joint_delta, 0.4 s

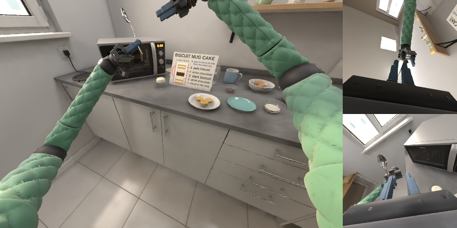R joints 95 31 -58 89 -65 62 1, 827 32 1288, 15 90 -42, 90 -30 -31, 33. L joints 51 36 -27 104 -22 44 133, 760 137 1190, -6 -86 51, 94 -22 -25, 10. Torso joints 491. Base. Head -1 38. Camera 150 0 1262, 78 -2 -62, -2 -100 0

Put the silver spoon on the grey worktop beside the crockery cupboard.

R466466512490510468454500 L490396521458511408471490 B500500500 E501500
